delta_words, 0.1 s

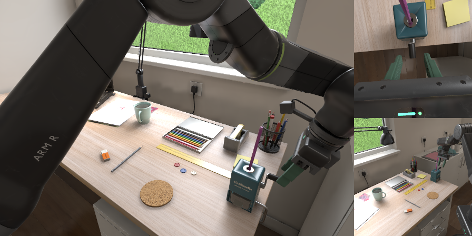R 262 335 357, -25 95 18, 59 0 81, 44. Camera 1216, 0 46 89, 100 -1 0

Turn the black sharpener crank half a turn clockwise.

R right 16 up 25 near 12
